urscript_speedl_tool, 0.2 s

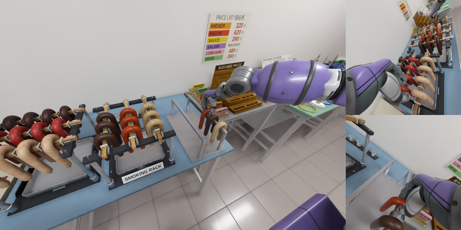R 174 353 458, 2 100 1, -37 0 93, 20, tips 15 28 124, 24 63 126, 6 64 125, -10 40 66. L -529 193 154, 0 100 0, -39 0 -92, 30, tips 15 -24 125, 24 -69 125, 6 -69 125, -10 -40 66. Base. Camera 1311, 0 64 76, 100 0 0

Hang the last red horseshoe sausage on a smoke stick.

speedl(in_tool([0.001, 0.000, -0.010, 0.00, 0.00, 0.00]), a=5) # right
rq_move(246) # right
set_thumb([0.000, 0.024, -0.004]) # right
set_index([0.000, -0.011, -0.004]) # right
set_middle([0.000, -0.009, -0.005]) # right
set_ring([0.000, 0.000, -0.012]) # right
speedl(in_tool([0.000, 0.000, 0.000, 0.00, 0.00, 0.00]), a=5) # left
rq_move(175) # left
set_thumb([0.000, 0.000, 0.000]) # left
set_index([0.000, 0.000, 0.000]) # left
set_middle([0.000, 0.000, 0.000]) # left
set_ring([0.000, 0.000, 0.000]) # left
set_base([0.000, 0.000, 0.00])
